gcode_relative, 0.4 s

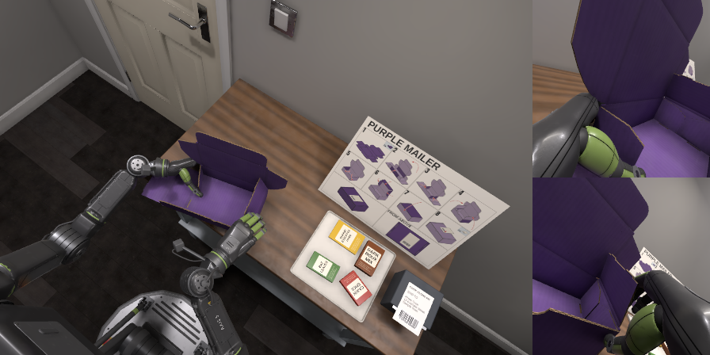R 535 -108 936, 62 -10 -78, 78 -5 62, 51, tips 15 13 124, 20 79 125, 4 77 125, -13 73 122, -28 75 109. L 593 94 877, 3 -90 -43, -95 11 -29, 88, tips 18 2 124, 20 -97 127, 4 -104 125, -13 -105 121, -28 -103 103. Base. Camera 326 -237 1810, 38 19 -91, 57 -82 7

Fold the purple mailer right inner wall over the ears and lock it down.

T1 G91 G1 X0.0 Y0.0 Z0.0 A0.0 B0.0 C0.0 S47.0
T2 G91 G1 X0.0 Y0.0 Z0.0 A0.0 B0.0 C0.0 S93.3
T2 M100 (thumb) -1.0 -0.8 -0.3
T2 M100 (index) 1.4 -5.6 -2.4
